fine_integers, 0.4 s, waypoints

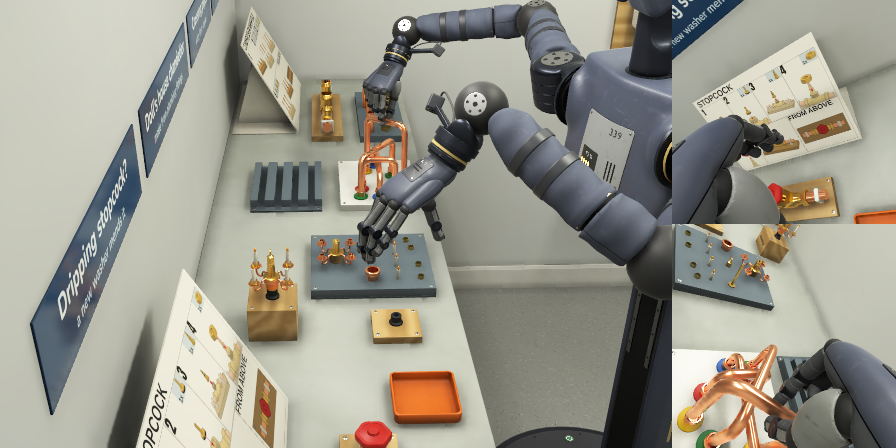R 271 -630 175, 5 4 -100, 83 56 6, 3, tips 16 34 125, 17 58 126, 6 45 63, -10 43 56, -22 41 51. L 588 165 329, 0 0 -100, -100 0 0, 96, tips 15 12 123, 21 -106 124, 4 -106 125, -13 -107 122, -28 -104 102. Camera 1033 1106 933, -30 -82 -49, -94 35 -1
27108,-63015,17511,14595,27480,883,293,1603,3368,12459,1664,5837,12598,646,4486,6313,-1010,4322,5596,-2176,4137,5124,58836,16509,32904,22205,-22211,-16,9600,1510,1198,12309,2107,-10565,12424,400,-10619,12530,-1251,-10689,12154,-2812,-10438,10221

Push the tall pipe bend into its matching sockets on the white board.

27219,-63241,16565,14542,27386,978,0,1797,4686,12050,1830,4514,12148,645,4485,6301,-1023,4350,5571,-2125,4087,5144,58830,16525,32906,22217,-22197,-12,9600,1510,1198,12309,2107,-10565,12424,400,-10619,12530,-1251,-10689,12154,-2812,-10438,10221
